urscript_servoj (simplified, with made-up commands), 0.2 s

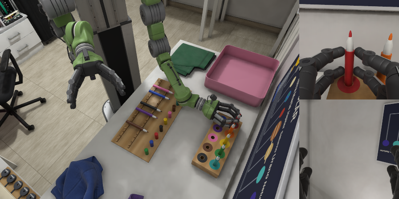R joints -9 -32 58 121 140 84 68, 535 -192 1185, 97 -11 -21, 9 99 -10, 126, tips 18 -74 147, 18 74 147, -18 74 147, -18 -74 147. L joints -4 7 3 71 70 43 2, 668 306 849, 84 53 -4, 54 -84 0, 13, tips 18 15 146, 18 -14 146, -18 -14 147, -18 15 147. Torso joints 688. Base. Camera 942 -183 1634, -57 21 -80, 43 90 -7
right: servoj([-0.1511, -0.5513, 1.0179, 2.1197, 2.4472, 1.4738, 1.1834])
right: rq_move(0)
right: set_thumb([0.018, -0.074, 0.147])
right: set_index([0.018, 0.074, 0.147])
right: set_middle([-0.018, 0.074, 0.147])
right: set_ring([-0.018, -0.074, 0.147])
left: servoj([-0.0673, 0.1138, 0.0470, 1.2424, 1.2193, 0.7444, 0.0395])
left: rq_move(228)
left: set_thumb([0.018, 0.015, 0.146])
left: set_index([0.018, -0.014, 0.146])
left: set_middle([-0.018, -0.014, 0.147])
left: set_ring([-0.018, 0.015, 0.147])
set_torso([0.688])
set_base([0.000, 0.000, 0.0000])

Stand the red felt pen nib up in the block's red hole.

left: servoj([-0.0673, 0.1156, 0.0450, 1.2390, 1.2162, 0.7450, 0.0433])
left: rq_move(219)
left: set_thumb([0.018, 0.019, 0.146])
left: set_index([0.018, -0.018, 0.146])
left: set_middle([-0.018, -0.018, 0.147])
left: set_ring([-0.018, 0.019, 0.147])
set_base([0.000, 0.000, -0.0001])
